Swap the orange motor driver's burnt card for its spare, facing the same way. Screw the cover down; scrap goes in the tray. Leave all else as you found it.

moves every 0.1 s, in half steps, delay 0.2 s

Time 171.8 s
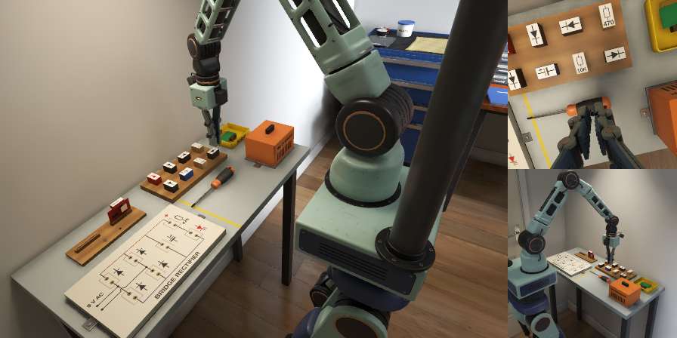C536 R466627472500600500552500586008e503498419

R580500575
R581500578
R581500578
R580500575
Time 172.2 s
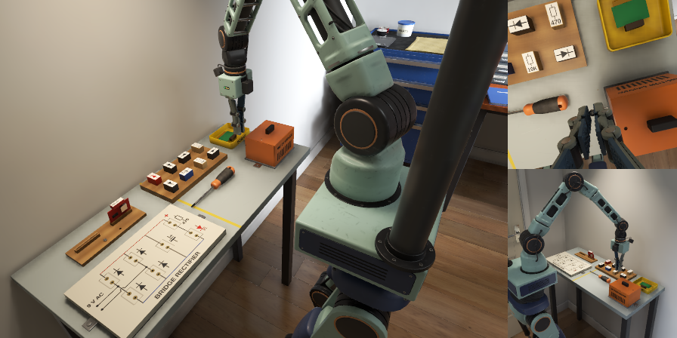C536 R481627486500600500552501586008e509498425

R580500575
R577502572501498498500
R571506567
R551510547
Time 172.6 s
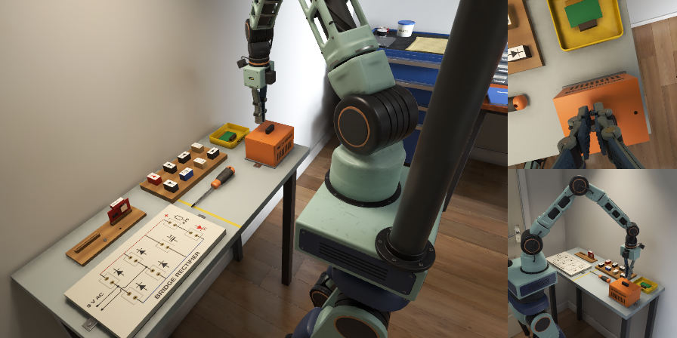C536 R498627502500600499551501586008e516502435

R531514529
R514510513
hold
R500500500
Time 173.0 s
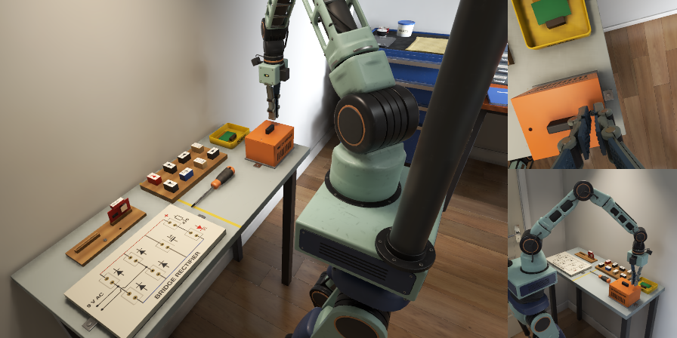C536 R508629512500600499551501586008e520506443

hold
R502502501
R508504497
R517510492
R517516492
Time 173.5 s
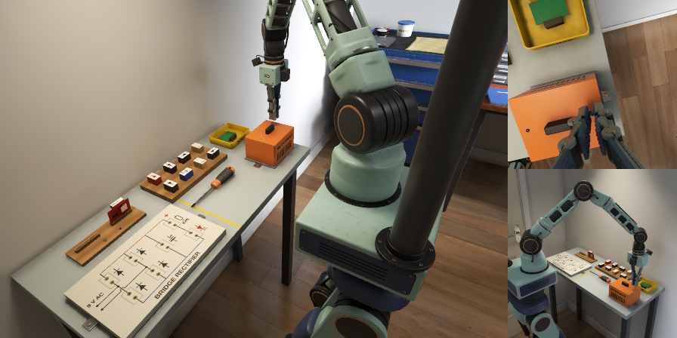C536 R509630512500600500551500586008e521507443

R514520493
R508518497
R503514499
R500508500
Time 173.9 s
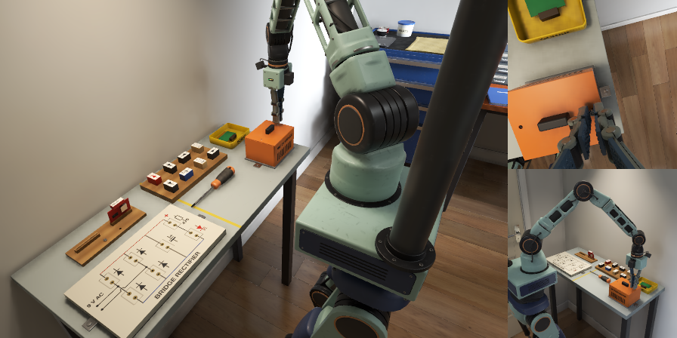C536 R512633510500600500551500586008e522507444

hold
R501504498
hold
R501504498500500500509
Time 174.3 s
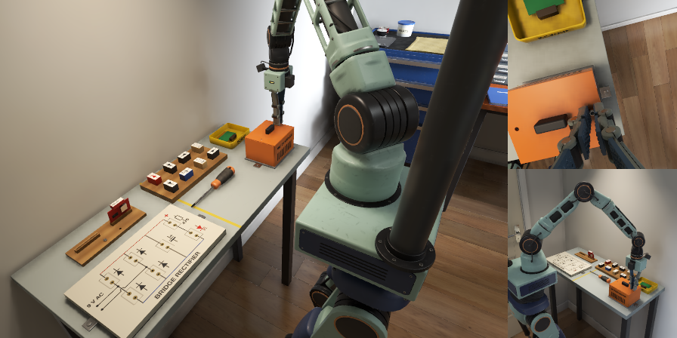C536 R512634510500600500551500586008e522507444

hold
hold
hold
R500496500
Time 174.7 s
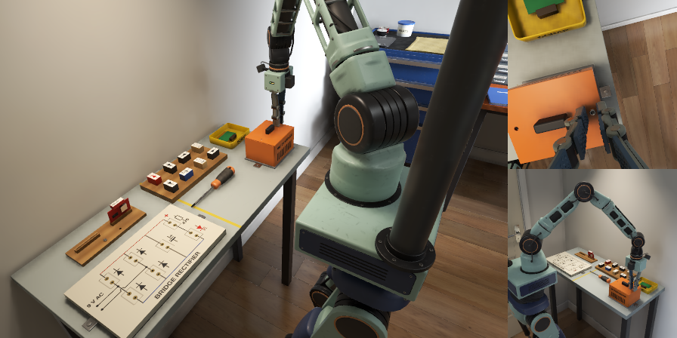C536 R512635510500600500551500586017e522507444

R498482499
R493466492
R471460472
R446466449
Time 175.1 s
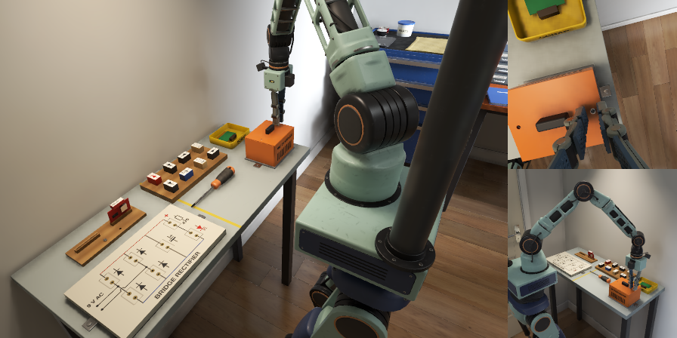C536 R512632510500600500551500586017e522507444

R428480435
R423492428
R421498427e461484454
R417500426
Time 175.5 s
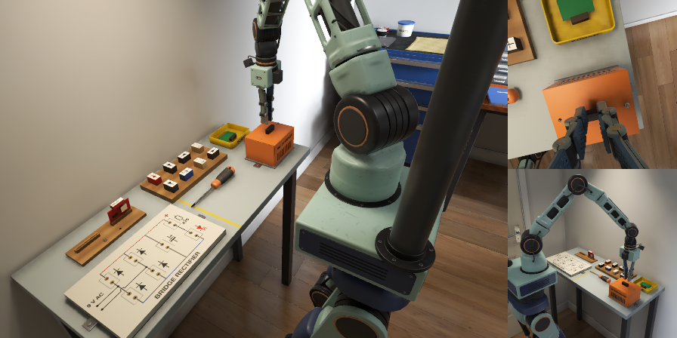C536 R500626499500600500551500586017e519500435

R418500424
R420500425
R421500427499502502500
R418500424
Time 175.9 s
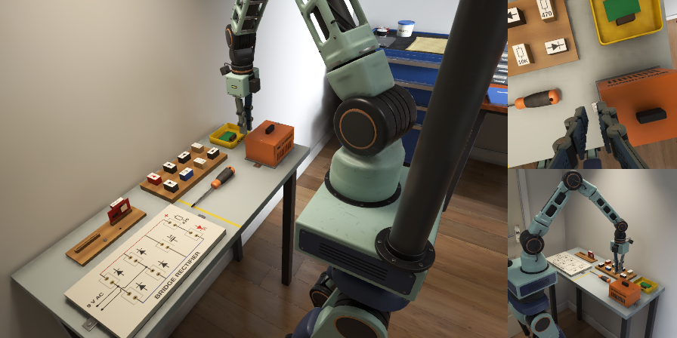C536 R482626482500600501551499586017e511497425

R420500425
R420500425
R420500425
R420500425
